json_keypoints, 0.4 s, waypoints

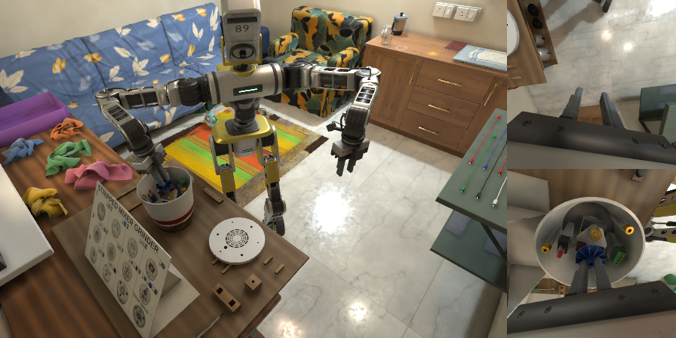R 339 -376 218, 14 21 -97, -83 56 0, 14. L 508 232 249, 0 0 -100, -17 99 0, 33. Base. Camera 1150 -238 927, -73 17 -67, 26 97 -3
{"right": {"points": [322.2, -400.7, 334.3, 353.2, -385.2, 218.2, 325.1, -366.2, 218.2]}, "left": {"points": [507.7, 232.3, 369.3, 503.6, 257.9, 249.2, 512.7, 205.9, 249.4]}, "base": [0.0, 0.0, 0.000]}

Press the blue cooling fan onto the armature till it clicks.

{"right": {"points": [322.4, -400.8, 326.0, 347.6, -381.4, 209.9, 331.0, -370.2, 209.9]}, "left": {"points": [507.4, 233.6, 369.3, 502.8, 258.9, 249.2, 511.7, 206.9, 249.5]}}
